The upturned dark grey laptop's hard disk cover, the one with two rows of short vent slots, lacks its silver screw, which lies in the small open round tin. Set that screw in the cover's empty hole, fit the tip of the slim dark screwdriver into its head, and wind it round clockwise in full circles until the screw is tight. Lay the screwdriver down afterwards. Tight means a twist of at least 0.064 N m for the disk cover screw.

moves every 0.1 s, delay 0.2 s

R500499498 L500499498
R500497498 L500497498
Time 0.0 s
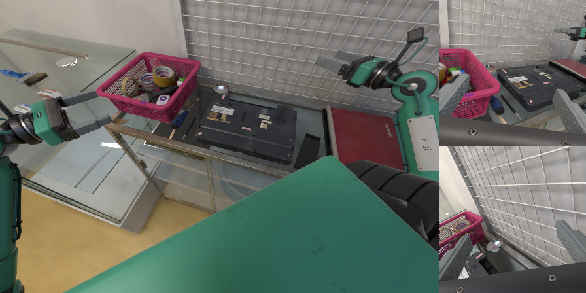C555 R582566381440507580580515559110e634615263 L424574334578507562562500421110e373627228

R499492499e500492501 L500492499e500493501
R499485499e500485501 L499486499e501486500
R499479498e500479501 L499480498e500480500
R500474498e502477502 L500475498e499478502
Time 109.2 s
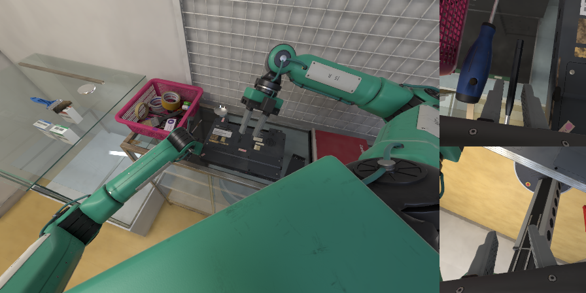C555 R521604334467580450590542508040e624576330 L468661360502588547594514469023e402624269

hold
L499490497
L499480495
L499471490
L499466484500499499500
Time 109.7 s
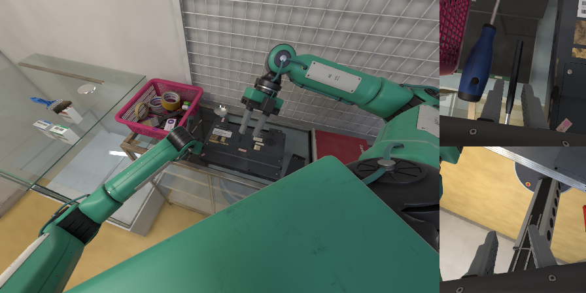C555 R521604334467580450590542508040e624576329 L468657359502588547594514469023e401623269

L499462481
L499461479500500500500
L498461479e488483508
L498463480e485477510
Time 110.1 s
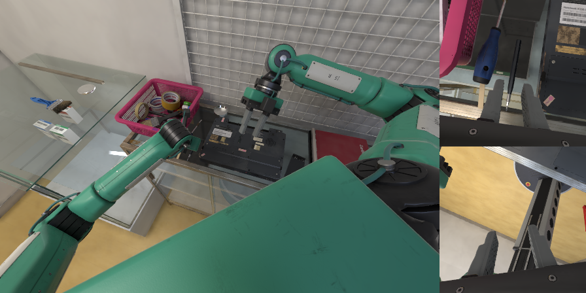C555 R521604334467580450590542508040e624576330 L468642352503588547594514469023e397620270

L499477487e490484508
hold
L500499498
hold
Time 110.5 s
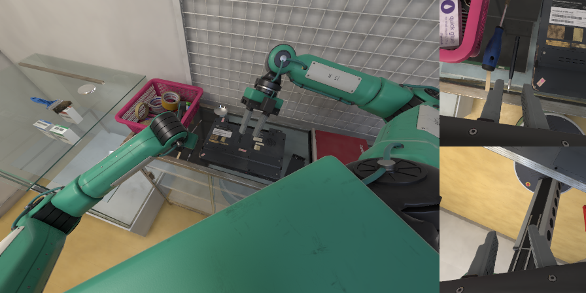C555 R521604334467580450590542508040e625576330 L468632347502588547594514469023e393613273

hold
hold
hold
hold
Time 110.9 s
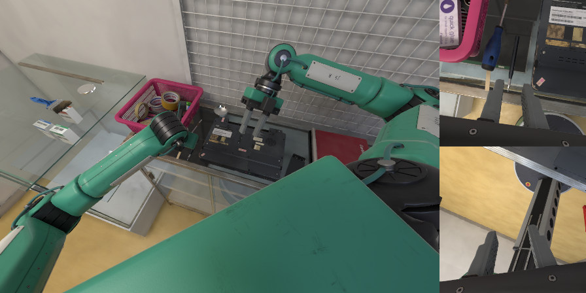C555 R521604334467580450590542508040e624576330 L468632347502588547594514469023e393613273

hold
hold
hold
hold
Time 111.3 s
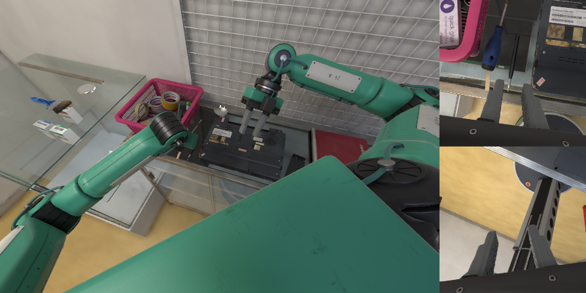C555 R521604334467580450590542508040e624576330 L468632347502588547594514469023e393613273

done
